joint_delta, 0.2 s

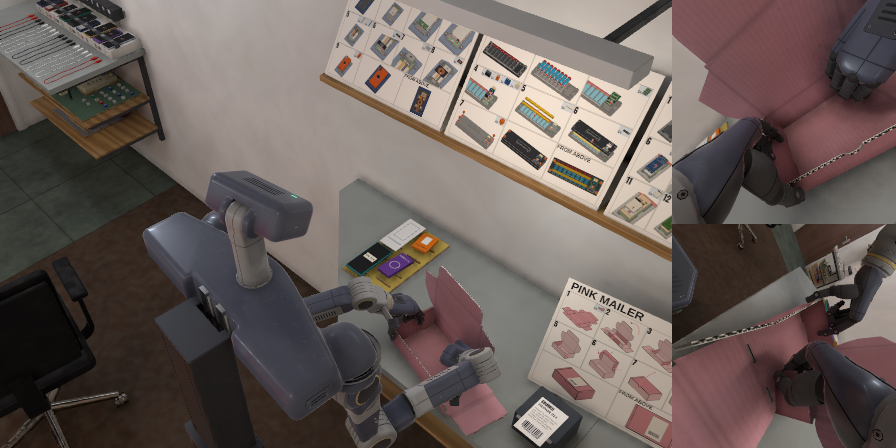R joints -7 17 19 79 34 -86 -119, 498 -152 19, 45 -1 -90, -13 99 -7, 0, tips 28 54 117, 18 59 125, 4 50 120, -12 55 122, -27 56 109. L joints -14 7 -14 95 -9 -63 21, 470 29 48, 5 -5 -100, -98 17 -6, 51, tips 16 -1 124, 15 -92 125, 6 -43 73, -10 -40 66, -21 -40 59. Torso joints 696. Base. Camera -369 -809 1545, 44 59 -68, 78 -63 -5

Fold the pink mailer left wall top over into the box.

R499500499476496512490500t494522485i502476489m500499500r500500500l501500500 L502498502465501528501497t500497500i500499500m500499501r500500499l500500500 T499 B500500500
